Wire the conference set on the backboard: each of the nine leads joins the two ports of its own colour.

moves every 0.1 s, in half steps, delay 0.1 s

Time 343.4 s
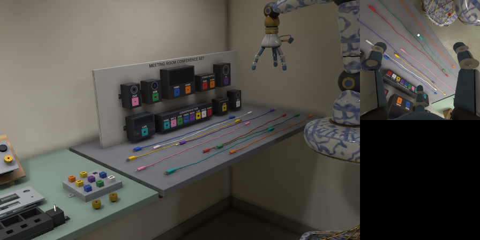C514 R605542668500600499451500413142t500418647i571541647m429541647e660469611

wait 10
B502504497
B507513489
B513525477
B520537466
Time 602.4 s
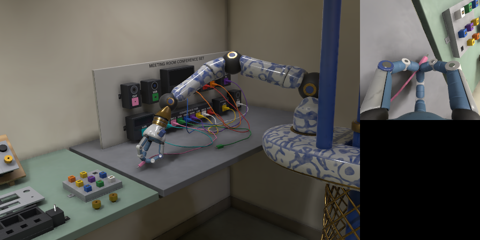C514 R460612567460581456409471529004t500489632i507504631m491506632e553529623

R503490504t500509494i491495493m511493491
Rt500509494i492495495m512492490
hold
hold
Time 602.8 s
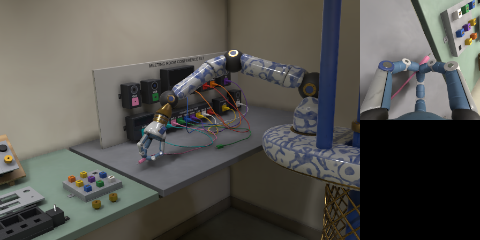C514 R460611567460581456409471528002t500490632i505503629m491506633e554529624

R506478506500506500500
R511454513500514500500
R515436524499524502500
R513432534499532502500
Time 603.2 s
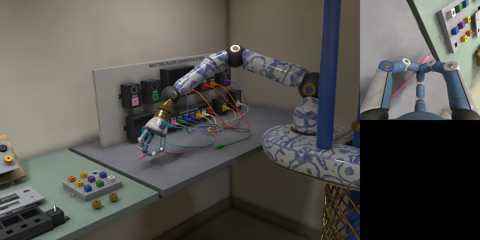C514 R462603570456580460412470537002t500490632i505503629m491506633e557519624

R510442541499536502500t500510493i491495494m513491489
R508456545500538500500t500512492i489494492m515490487
R504468548500538500500t500513490i488493490m516489485
R504470548499538502500t500514490i487492489m517489484
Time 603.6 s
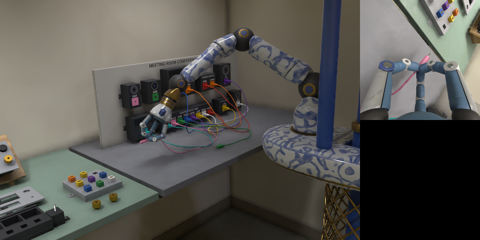C514 R463593580446580473425470559001t500490633i505503629m491506633e564504618

R503472549499538502500
R501472548500538500500
R501472548500538500500
R503472549502538501500
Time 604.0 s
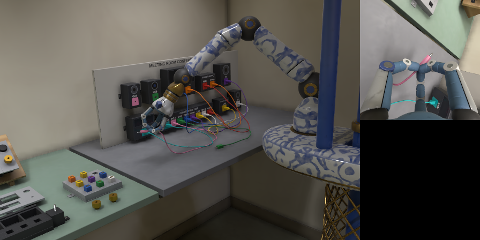C514 R464588590440579488445470578000t500491633i504503629m492506633e568494609

R503472549502538501500m517488484
R501470548502538501500
R501470548501540503500
R503470549501540503500e507482452
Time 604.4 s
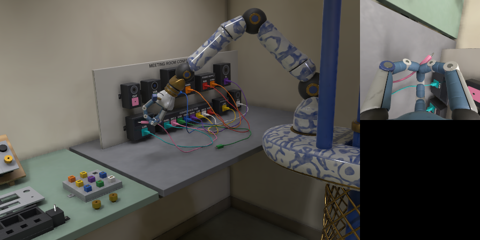C514 R464582601438578505468469590000t500491633i504503629m492506633e570488597

R502470547502538501500e505488457
R501470550502538501500t500512491i489493491m516489486
R500472547502538501500t500511492i491494493m514491488
R501470548502540501500t500512491i489493492m515490486
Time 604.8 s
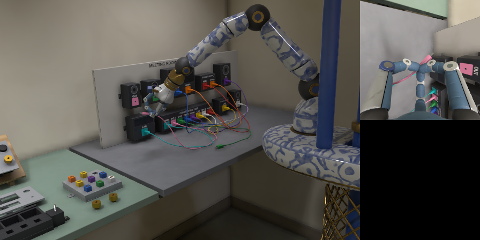C514 R465576612441578522494469595000t500491633i504503629m492506633e571487589

R501470548502540501500t500513490i487492490m517489484
R500472547502538501500t500514489i487492489
R492478550502538501500m518488483
R483484552502538501500t500513491i488493491m516489486
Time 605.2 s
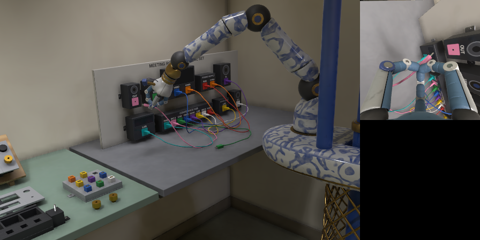C514 R465570623449577538521469593000t500491633i504503629m492506633e568488584

R473494551502534501500t500511492i490494493m514490488
R467504546502530501500
R467508537502522501500t500513491i488493491m516489486
R474506527502516501500t500512491i490494492m514490487
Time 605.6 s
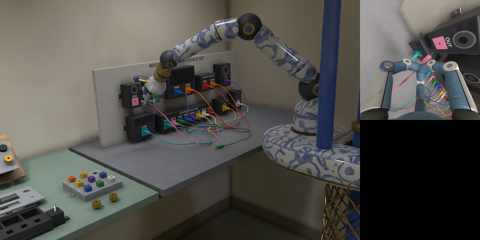C514 R458570632458577548540468586000t500491633i504503630m492506634e560497584

R485504515t500511492i491494493m514491488
Ri490494493
R500498500501500503500
hold
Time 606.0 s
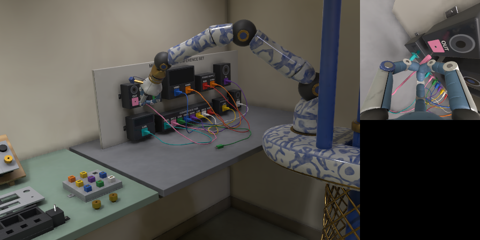C514 R457570634459576550544468584000t500491634i504503630m492506634e557499584

hold
R500500500
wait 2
R497500501499500497500
R494498503497500496500
